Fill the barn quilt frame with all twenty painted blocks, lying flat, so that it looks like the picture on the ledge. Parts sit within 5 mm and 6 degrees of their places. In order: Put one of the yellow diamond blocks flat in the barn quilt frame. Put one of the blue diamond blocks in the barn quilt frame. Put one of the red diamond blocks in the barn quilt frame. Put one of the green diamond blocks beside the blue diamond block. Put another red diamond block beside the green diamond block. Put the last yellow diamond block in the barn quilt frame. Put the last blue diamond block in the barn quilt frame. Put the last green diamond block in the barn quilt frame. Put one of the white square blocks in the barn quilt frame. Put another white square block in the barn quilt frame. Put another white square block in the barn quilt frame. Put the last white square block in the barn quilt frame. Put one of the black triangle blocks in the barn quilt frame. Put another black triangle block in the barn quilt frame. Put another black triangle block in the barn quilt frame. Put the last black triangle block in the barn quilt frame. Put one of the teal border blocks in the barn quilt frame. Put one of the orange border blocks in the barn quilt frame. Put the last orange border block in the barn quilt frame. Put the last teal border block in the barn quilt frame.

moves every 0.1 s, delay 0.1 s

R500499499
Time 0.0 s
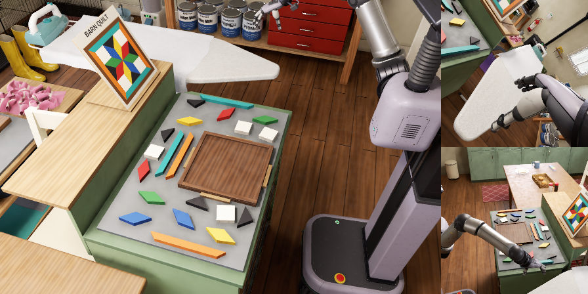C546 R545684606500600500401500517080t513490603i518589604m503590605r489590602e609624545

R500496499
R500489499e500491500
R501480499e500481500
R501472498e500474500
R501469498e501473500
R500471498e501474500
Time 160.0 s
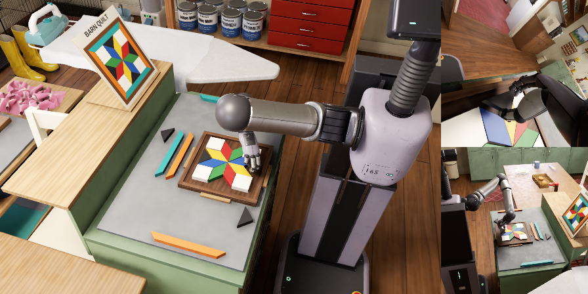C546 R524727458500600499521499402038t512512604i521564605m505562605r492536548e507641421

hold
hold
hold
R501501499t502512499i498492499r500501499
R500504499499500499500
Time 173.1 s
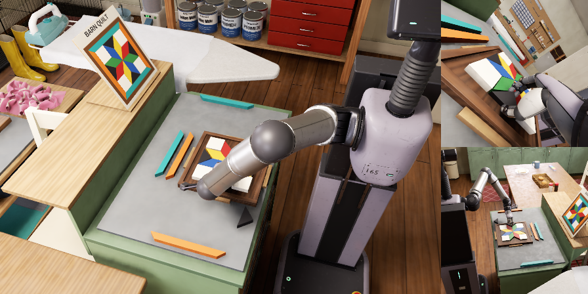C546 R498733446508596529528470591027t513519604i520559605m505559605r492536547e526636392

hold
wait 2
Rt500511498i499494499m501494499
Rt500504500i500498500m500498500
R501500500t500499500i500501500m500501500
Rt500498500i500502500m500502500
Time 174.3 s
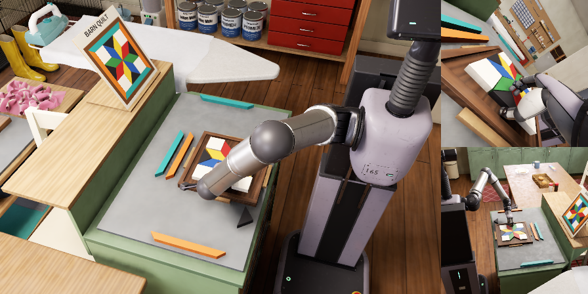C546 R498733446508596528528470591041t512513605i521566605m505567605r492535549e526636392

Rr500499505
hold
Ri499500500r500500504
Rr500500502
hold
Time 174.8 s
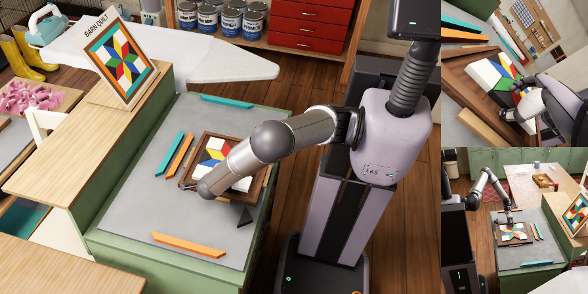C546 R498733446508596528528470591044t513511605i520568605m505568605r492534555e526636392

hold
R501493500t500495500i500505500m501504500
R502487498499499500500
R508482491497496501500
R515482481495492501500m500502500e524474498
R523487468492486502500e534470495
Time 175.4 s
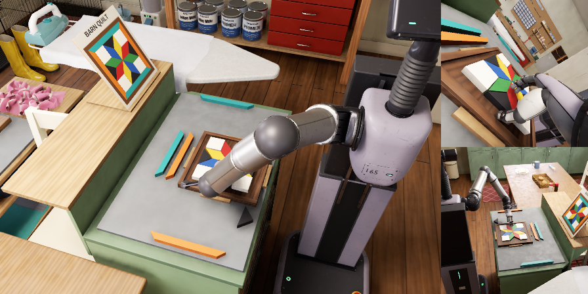C546 R500728443506596526525473593052t512507605i520572605m506572605r492534555e531630392

R530492458489482502500
R534497452487480501500
R535498451486480501500
R531500456487481500500
R526502463489484499500
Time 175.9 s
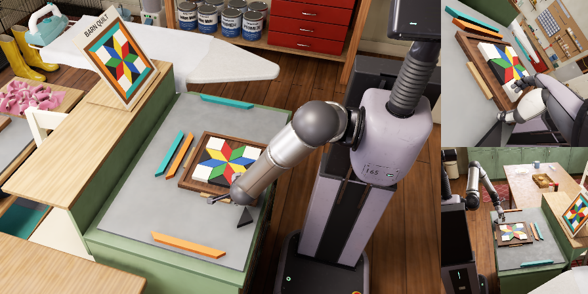C546 R513727423499600509497491600053t512507605i520573605m505572605r492534555e550619389

R519504472492488499500
R513506481494492499500
R508505489
R504504494498498499500
R502502498
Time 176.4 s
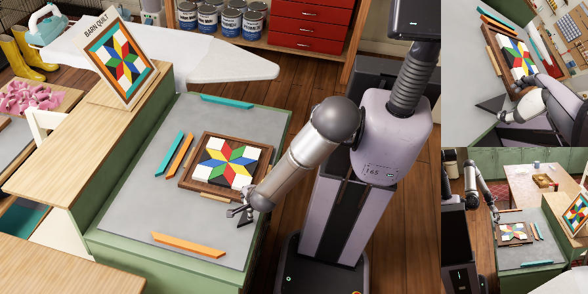C546 R519729415500600501485499599053t512507605i520573605m505572605r492534555e555617389

hold
hold
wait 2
R501503500
R501508500
R501512500
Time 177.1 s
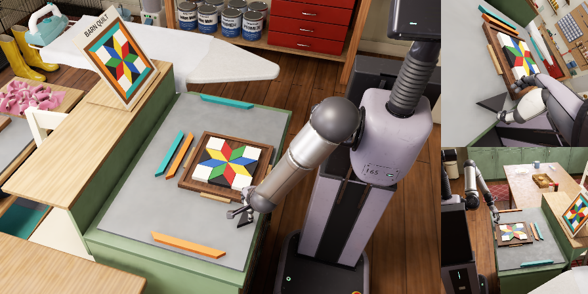C546 R519730414500600500485500599053t512507605i520573605m505572605r492534555e554619388

R501514500
R501513501
R501510501
R501507500
hold
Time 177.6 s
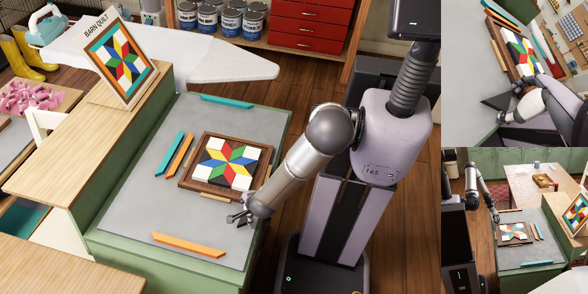C546 R519735415500600500485500599053t512507605i520573605m505572605r492534555e552623385

R501502499
hold
R502500499
hold
R501500499
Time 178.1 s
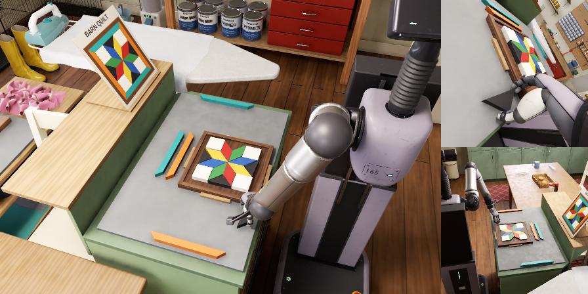C546 R519736414500600500485500599053t512507605i520573605m505573605r492534555e552624384

R501501500e497501501
R501502500e496502500
R501503500e497502499
Re499502499
hold
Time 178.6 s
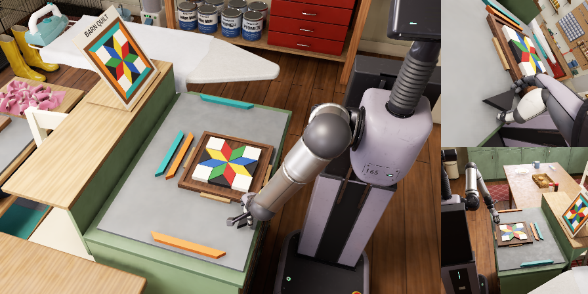C546 R519737414500600500485500599053t512507605i520573605m505573605r492534555e551625384

hold
hold
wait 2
Rt500508500i500492500m500492500
Rt500502500i500499500m500499500
Rt500507500i500497500m500497500r500500499
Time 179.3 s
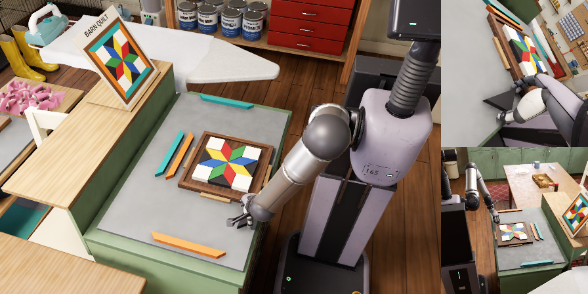C546 R519737414500600500485500599047t512509605i520569605m505569606r492534555e551625384

Rt500499500m500495500r500499500
Ri500500499m500495500r500500501
Rm500495500
Rt500503500i500499500m500500499r500501500
Rt501508499i500497500m500498499r500500498
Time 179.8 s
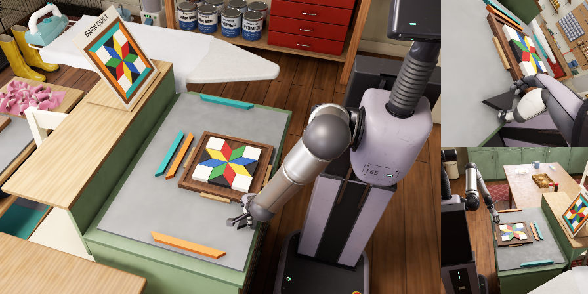C546 R519737414500600500485500599046t512509605i520570605m505565606r492534556e551625384

Rt501513499i500494501m500496499
Ri499494500r500500497
R501496500t500511499i499492500m500494499
R501489500i499491499m500494499r500500498
R501480502t500511498r500500498
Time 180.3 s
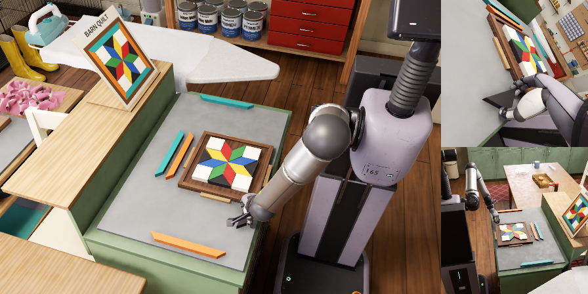C546 R519737414500600500485500599038t513514605i521568606m505563605r492534553e552624385

R501471504500502501500t500511498r500500498
R500471515500509501500i498492499r500500498
R499478532500520500500e485480525
R497488547500529500500r500500498e468488526
R496495556500533500500
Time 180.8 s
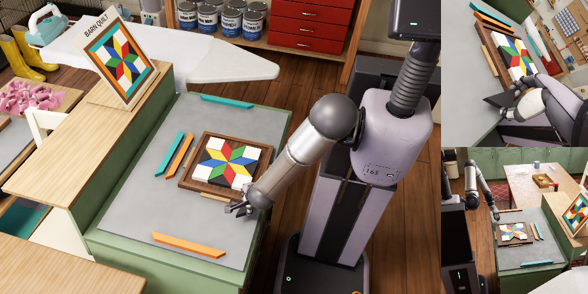C546 R519727421500600500499500600037t512514604i521567605m504562605r492534550e549615394

R496498558500534500500
R497499558500535500500r500501498
R498499558500535500500
R497499558501535500500e460505540
R497499558501534500500e463506544
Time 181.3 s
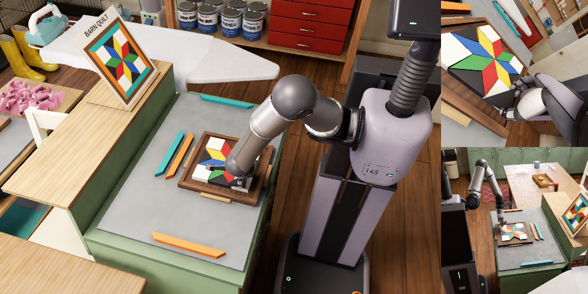C546 R516726446500600499549501587037t512514604i521567605m504562605r492535547e531615408

R497500558501534500500t501511498m501496499r500501500e466508546
R497500558501535500500e469510547
R497499558501535500500e471515542
R497499554501532500500e475518535
R498500547501528500500e479520529
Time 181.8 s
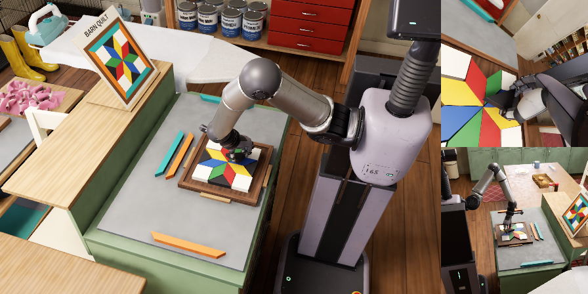C546 R514726471500600500586500551037t513514604i521567605m505561605r492536547e518620427

R498500537501522501500e482520521
R499501528500517501500e486517515
R499501519500511501500e490513509
R500502510501506500500
R500501505501503500500
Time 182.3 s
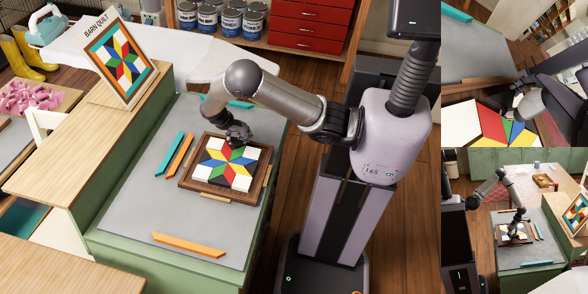C546 R513727485500600499597500524037t513514604i521567605m505561605r492536547e512627434

hold
hold
hold
R500501499500499500500
R500504498
R500506498500498500500
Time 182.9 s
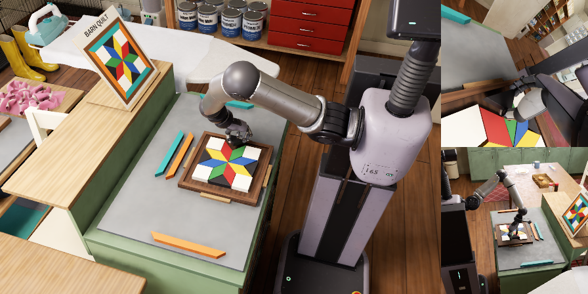C546 R513727486500600500597500523037t513514604i521567605m505561605r492536547e511628434

R500508499
R501507499
R501506499
R500503497
R499501495
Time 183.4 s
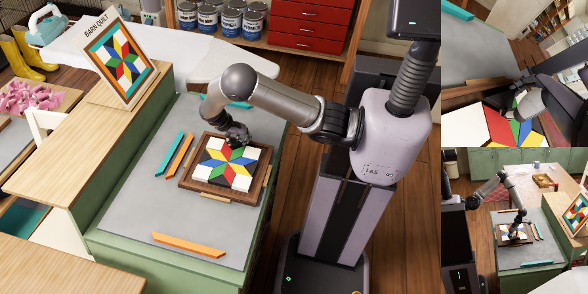C546 R513731486500600500597500524037t513514604i521567605m505561605r492536547e510629435

R499500494
R500500495
R500500496
hold
hold
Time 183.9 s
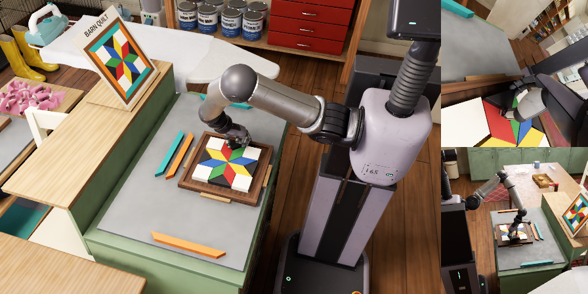C546 R512731484500600500597500524037t513514604i521567605m505561605r492536547e510629434

hold
Rt500508499i498493499m501497499
Rt500503500i499498500m500499500
Rt500499500i500501500m500501500
Rt500498500i500502500m500502500
Rt500497500i500503500m500504500
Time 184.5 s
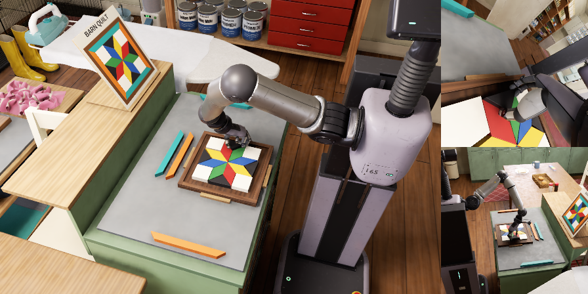C546 R512731484500600500597500524040t513512604i521569605m504562605r492536547e510629434

Rt500496500i500504500m500505500
Rt500494500i499507500m500510500r500499504
Rt500495500i499505500m501508500
Ri499501500r500499505
Ri500498500r500499504
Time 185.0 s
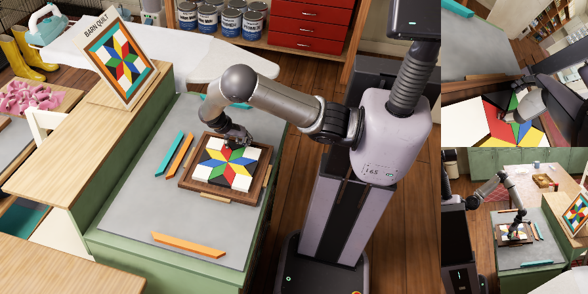C546 R512731484500600500597500524055t513506604i520575605m505573605r492535551e510629434

Ri500498500r500499504
hold
hold
R501494500
R501490499
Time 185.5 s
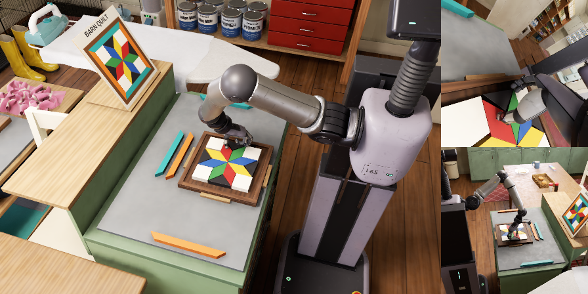C546 R512731484500600500597500524055t513506604i520573605m505573605r492534555e510629434

R501487499
R501488499
hold
hold
hold
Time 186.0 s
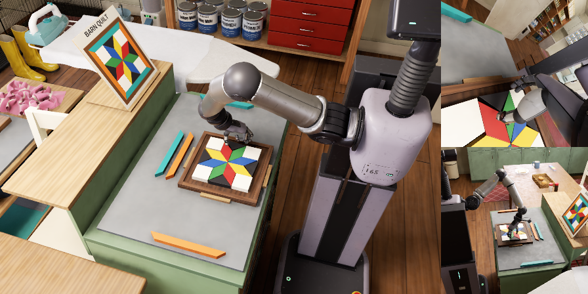C546 R512727484500600500597500524055t513506604i520573605m505573605r492534555e512627432

hold
R498499499500496500500t500509500i500492500m500492500
R493498499500490500500t500512500i500489500m500488500
R487498499500483500500t500512500i500489500m500488500e502497495
R482499499500477500500t500502500i500499500m500499500
R477499499500470501500t500507499i499497499m500498499r500500499
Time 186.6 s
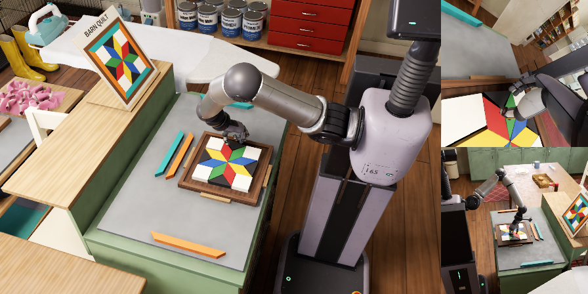C546 R508727484500600500592500540033t513517605i520563606m505562605r492534555e512626431

R473499499500465501500t500499500i500499500m500500501r500500501
R471499498500462500500t500503500i500496500m500497500r500501500
R470499498501461500500r500500501
R470499499501461500500t500503500i500499500e503499489
R470499499500461501500t500508498i500497499m500497499r500500498
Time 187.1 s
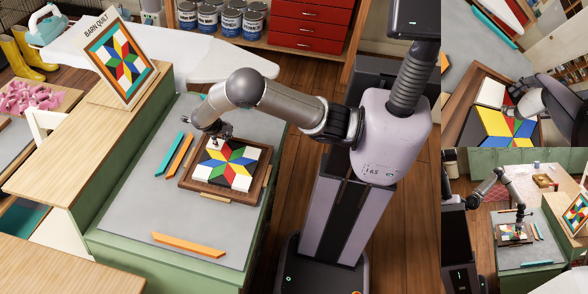C546 R496727483500600500557500582028t513520604i520560605m505560605r492534556e514626424

R471499499500461501500t500499500i500499500m500499500r499500500
R471499499500461500500t500498500r500500501
R471499498500461500500t500496501r500500501
R470499498500461500500
R470499499500461501500
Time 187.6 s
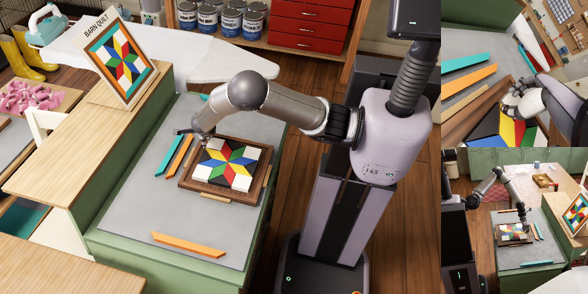C546 R482727483500600500501500600027t513519604i520559605m505559605r492534556e515626422

R470499499500461501500
R471499499500461501500
R470499499500461501500
R471499499500461500500
R471499499500461500500e494503519
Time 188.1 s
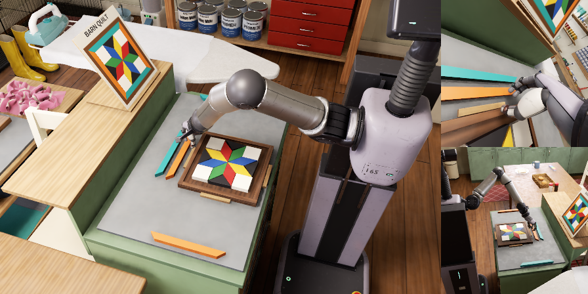C546 R469727482500600500445500584027t513519604i520559605m505559605r492534556e513626426

R471499499500461501500e494503523
R471499499500462501500e494504526
R474500499500466501500e494506525
R478502499500471500500e493511516
R484504499500479500500e492514507
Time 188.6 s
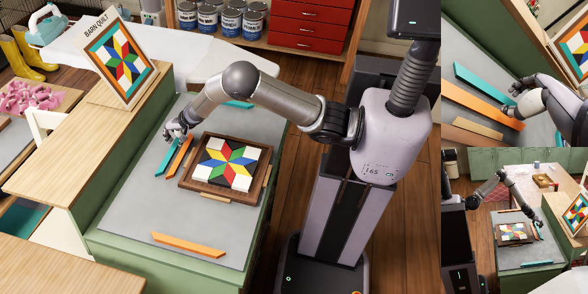C546 R457727482500600500410500544027t513519604i520559605m505559605r492534556e511628435

R489506499500485500500e491516502
R494505499500491501500e493513499
R497504499500495501500e495510498
Re497506498
hold
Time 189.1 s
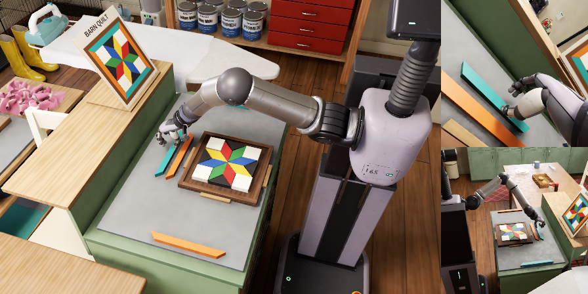C546 R453729482500600500405500530027t513519604i520559605m505559605r492534556e508633435

hold
hold
R501504500
R501509500
R501514499
R501516499
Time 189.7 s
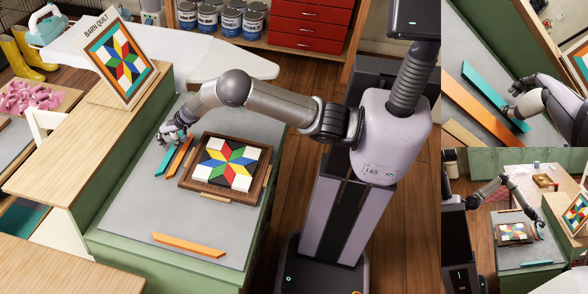C546 R453731482500600500405500530027t513519604i520559605m505559605r492534556e507635436

R501515499
R501512500
R501508499
R501505499
hold
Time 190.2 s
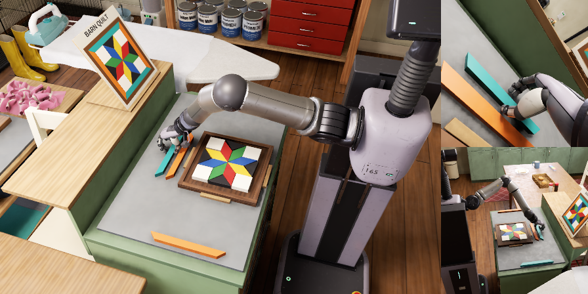C546 R453737482500600500405500530027t513519604i520559605m505559605r492534556e506639437

hold
hold
hold
Rt500505500i500495500m500496500
hold
Rt500505500i500495500m500496500
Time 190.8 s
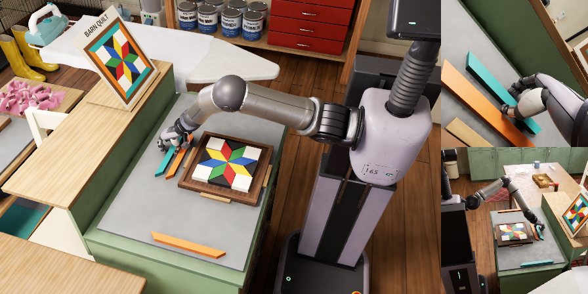C546 R453737482500600500405500530021t513522605i520556605m505557605r492534556e505639437

Rt500505500i500495500m500496500
Rt500499500i500499500m500496500
Rt500502499i500498499m499500500
Rt501508498i499496499m500498499r500500499
Rt501515496i499493498m500496498r500500497
Rt501517495i499492498m500494498
Rm500494497
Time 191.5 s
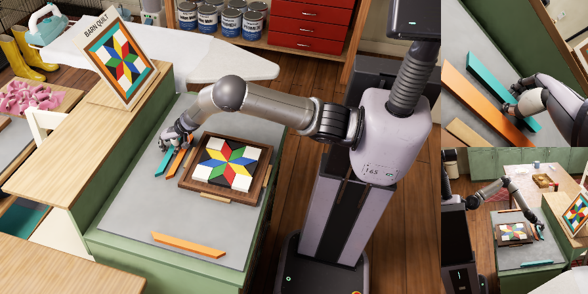C546 R453737482500600500405500530017t513524604i520554606m505554605r492534554e505639437

R500497500i498491497m499493497r500500498
R501492500r500500498
R501485500r500500498
R501478499
R507474497t502516495r500500498
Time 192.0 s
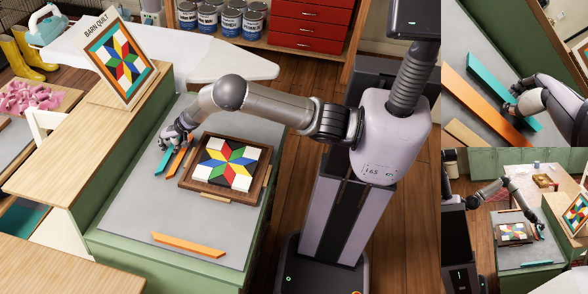C546 R453735482500600500405500530016t512525604i519553605m505554605r492534551e507636436

R518475493500500499500
R531480490500500498500
R541488486499500497500r500501498
R544494486499500497500
R541498487499500497500
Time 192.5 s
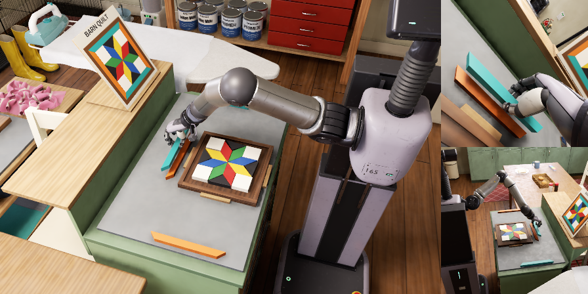C546 R464726479502600499405502530016t512525604i519553605m505554605r492535548e512628429

R533500489
R525501492500500498500r500501499
R517501494
R511502497
hold
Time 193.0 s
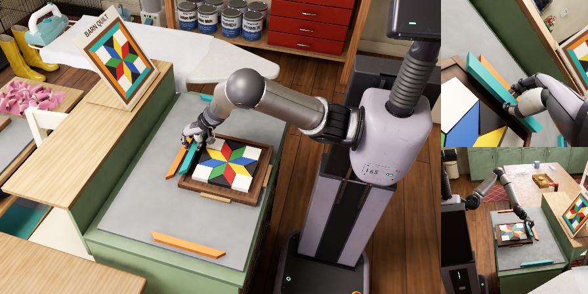C546 R476727475504600499405504530016t512525604i519553605m505554605r492536547e513626425

R503500499499500499500
hold
hold
hold
R501502499500500502500
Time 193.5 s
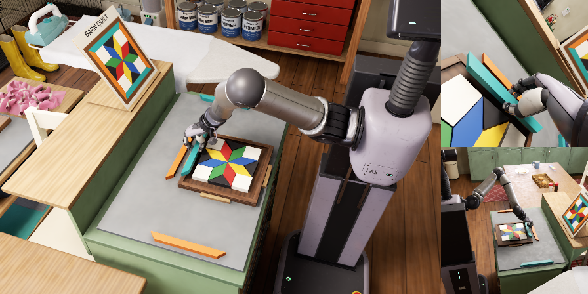C546 R477727475505600498405506530016t512525604i519553605m505554605r492536547e514626425

R501504499499501503500
R501507500
R501508499
R501508499
R501506499
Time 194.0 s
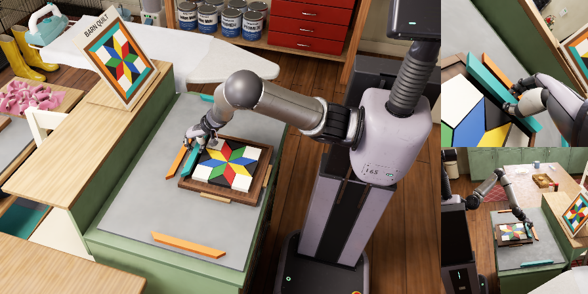C546 R477730475503600497405504531016t512525604i519553605m505554605r492536547e512629426

R503504499
R505502498
R507500498
R506499497
R504500498499500497500
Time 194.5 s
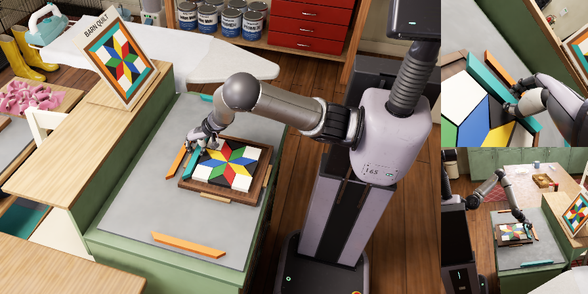C546 R478731474503600497405503531016t512525604i519553605m505554605r492536547e511629425

R502501499497500493500
R500501500496500489500
R499501501496501488500
R498500501497500489500
R499500501498500492500e500499507
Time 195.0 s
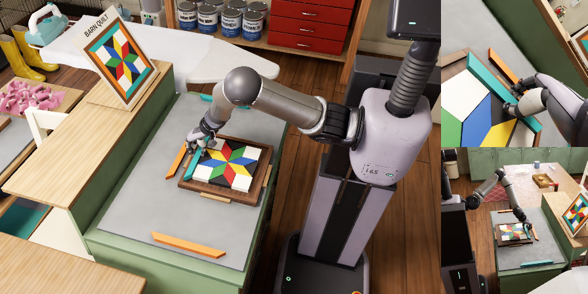C546 R479732474515599493406517531016t512525604i519553605m505554605r492536547e512626431

hold
hold
hold
hold
Rt501512497i499493498m500495498
Rt500504499i500498499m500498499
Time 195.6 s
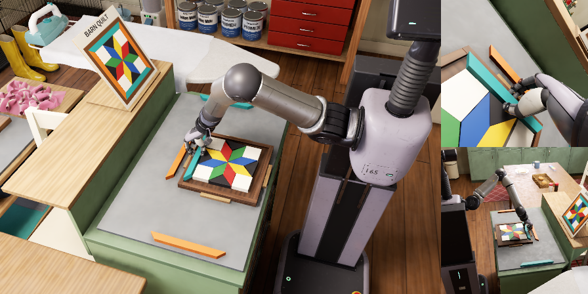C546 R478732474520598491407522530016t512525604i519553605m505554605r492536547e512627431

Rt500499500i500501500m500501500
Rt500498500i500502500m500502500
Rt500497500i500503500m500503500
Rt500496500i500504500m500504500
Ri500505500r500499504
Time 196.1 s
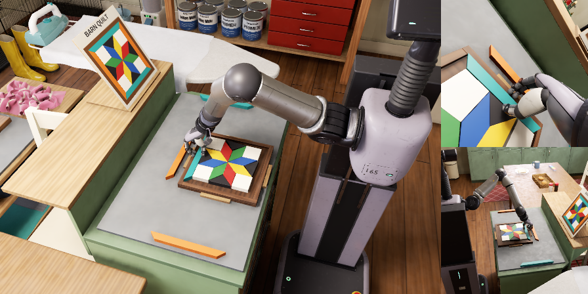C546 R478732474520598491407522530023t512521605i520557605m505558605r492536547e512627431

Ri500503500r500498505
Rt501499500r500498506
Rm501501500r500499505
hold
Rr500500502
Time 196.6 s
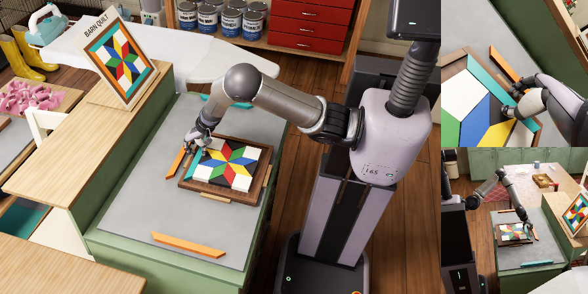C546 R478732474520598491407522530028t513519604i520560605m505560605r492534554e512627431

hold
Rr500500501
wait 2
R500493499t500498500i500502500m500502500
R499487500
R490483503502500504500
R480485507504500509500
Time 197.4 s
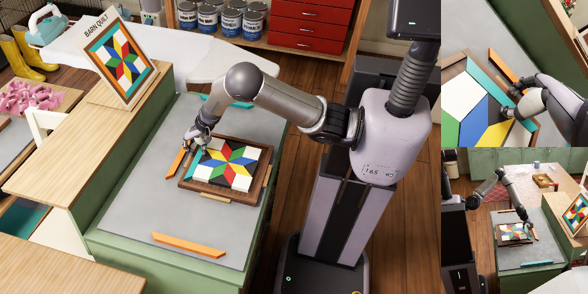C546 R477729475519598492407521530032t513517604i520562605m506562605r492534556e513625430

R470490510506499513500
R467496510506499514500
R472502508505499512500
R481506506504499509500
R490506503
